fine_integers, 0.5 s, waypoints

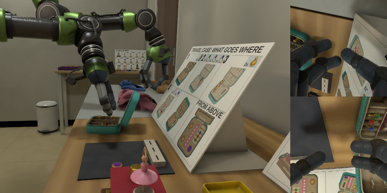R 503 -58 876, 29 4 -96, -21 98 -2, 30, tips 0 -24 129, 12 23 130, -12 23 131. L 607 165 922, -17 -25 -96, 94 26 -23, 5, tips 0 12 145, 12 -18 147, -12 -2 143. Base. Camera 633 -632 1040, -6 98 -20, 100 7 3
50331,-5751,87565,-3032,28329,155,3040,0,-2447,12926,1152,2288,13038,-1152,2318,13070,60671,16543,92247,18482,24779,-4683,488,0,1190,14522,1152,-1770,14672,-1152,-245,14256,0,0,0

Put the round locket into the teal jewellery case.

55207,-21822,85653,-8938,30103,9,3063,0,-2454,12920,1152,2304,13018,-1151,2315,12998,60685,16511,92246,18486,24786,-4676,492,0,1214,14531,1151,-1780,14668,-1152,-256,14252,13,9,1
